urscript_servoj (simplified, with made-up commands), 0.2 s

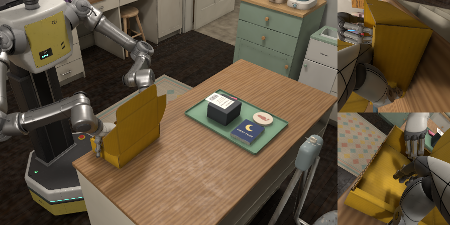R joints 48 46 -35 95 86 -79 -37, 660 -207 892, -1 -5 -100, 15 99 -5, 104, tips 9 -10 133, 24 112 135, 7 113 135, -12 113 131. L joints 46 31 -52 100 43 -45 -44, 720 1 870, 70 -7 -71, 11 99 0, 5, tips 17 -40 134, 24 -60 134, 7 -60 135, -11 -60 131. Torso joints 702. Base. Camera 1417 -857 1822, -45 64 -62, 82 57 -1
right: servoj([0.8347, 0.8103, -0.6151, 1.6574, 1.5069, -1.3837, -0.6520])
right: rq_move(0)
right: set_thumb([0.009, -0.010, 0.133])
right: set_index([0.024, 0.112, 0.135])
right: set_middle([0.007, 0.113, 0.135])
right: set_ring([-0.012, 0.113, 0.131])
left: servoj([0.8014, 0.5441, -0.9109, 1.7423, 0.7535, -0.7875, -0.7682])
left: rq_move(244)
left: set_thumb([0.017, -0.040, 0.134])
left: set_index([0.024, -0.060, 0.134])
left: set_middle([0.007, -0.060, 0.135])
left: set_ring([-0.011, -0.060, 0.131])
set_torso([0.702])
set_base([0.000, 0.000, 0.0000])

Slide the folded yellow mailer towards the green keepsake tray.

right: servoj([0.8409, 0.8017, -0.6205, 1.6423, 1.5045, -1.3847, -0.6561])
right: rq_move(1)
right: set_index([0.025, 0.113, 0.135])
left: servoj([0.8025, 0.5451, -0.9114, 1.7307, 0.7649, -0.7773, -0.7774])
left: rq_move(255)
left: set_thumb([0.019, -0.056, 0.128])
left: set_index([0.024, -0.053, 0.131])
left: set_middle([0.006, -0.056, 0.132])
left: set_ring([-0.011, -0.057, 0.130])
set_base([0.012, 0.009, -0.0038])
